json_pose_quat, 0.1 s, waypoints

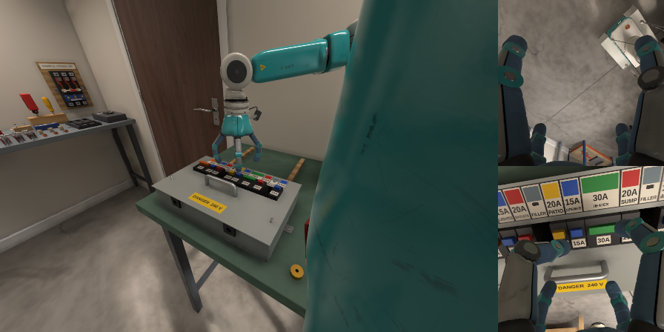R 357 -424 150, 1 2 -100, -60 80 1, 62, tips 0 -24 123, 52 0 123, 0 51 123, -51 0 123. L 493 217 448, 0 0 -100, 0 -100 0, 126, tips 0 73 123, 73 0 123, 0 -73 123, -73 0 123. Base. Head -60 30. Camera 121 -79 367, 43 -75 -50, -87 -50 0
{"right": {"position": [0.357, -0.424, 0.150], "rotation": [0.006, -0.314, 0.949, 0.006], "gripper": 0.062, "thumb": [0.000, -0.024, 0.123], "index": [0.052, 0.000, 0.123], "middle": [0.000, 0.051, 0.123], "ring": [-0.051, 0.000, 0.123]}, "left": {"position": [0.493, 0.217, 0.448], "rotation": [0.000, 1.000, 0.000, -0.001], "gripper": 0.126, "thumb": [0.000, 0.073, 0.123], "index": [0.073, 0.000, 0.123], "middle": [0.000, -0.073, 0.123], "ring": [-0.073, 0.000, 0.123]}, "base": [0.000, 0.000, 0.000], "head": [-1.047, 0.523]}

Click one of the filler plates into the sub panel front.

{"right": {"position": [0.354, -0.433, 0.150], "rotation": [0.005, -0.395, 0.919, 0.000], "gripper": 0.045, "index": [0.033, 0.000, 0.123], "middle": [0.000, 0.032, 0.123], "ring": [-0.032, 0.000, 0.123]}, "left": {"position": [0.494, 0.217, 0.447]}, "head": [-1.034, 0.522]}
